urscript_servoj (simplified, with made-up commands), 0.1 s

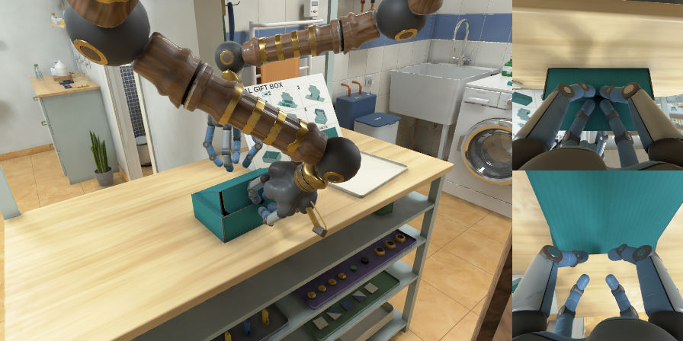R joints 32 56 -92 77 65 -79 0, 694 -95 979, -8 11 -99, 68 73 2, 55, tips 0 -37 178, 40 -1 179, 0 37 179, -37 0 179. L joints 0 62 -134 100 11 -93 92, 510 -76 937, 74 4 -67, -51 68 -53, 22, tips 0 20 179, 20 0 179, -1 -22 179, -21 -1 179. Torso joints 624. Base. Camera -68 329 1377, 75 -49 -44, -57 -82 -4
right: servoj([0.5585, 0.9773, -1.6066, 1.3391, 1.1291, -1.3869, -0.0080])
right: rq_move(183)
right: set_thumb([0.000, -0.037, 0.178])
right: set_index([0.040, -0.001, 0.179])
right: set_middle([0.000, 0.037, 0.179])
right: set_ring([-0.037, 0.000, 0.179])
left: servoj([0.0020, 1.0754, -2.3369, 1.7525, 0.1910, -1.6170, 1.6064])
left: rq_move(227)
left: set_thumb([0.000, 0.020, 0.179])
left: set_index([0.020, 0.000, 0.179])
left: set_middle([-0.001, -0.022, 0.179])
left: set_ring([-0.021, -0.001, 0.179])
set_torso([0.624])
set_base([0.000, 0.000, 0.0000])

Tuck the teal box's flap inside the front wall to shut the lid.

right: servoj([0.6906, 0.9738, -1.6816, 1.5571, 1.0402, -1.4213, 0.0975])
right: rq_move(184)
right: set_thumb([0.000, -0.037, 0.179])
right: set_index([0.037, 0.000, 0.179])
right: set_ring([-0.038, 0.000, 0.179])
left: servoj([0.0019, 1.0733, -2.3372, 1.7466, 0.1919, -1.6126, 1.6060])
left: rq_move(225)
left: set_thumb([0.000, 0.019, 0.179])
left: set_middle([-0.002, -0.022, 0.180])
left: set_ring([-0.022, -0.001, 0.180])
set_torso([0.625])
set_base([0.000, 0.000, 0.0003])
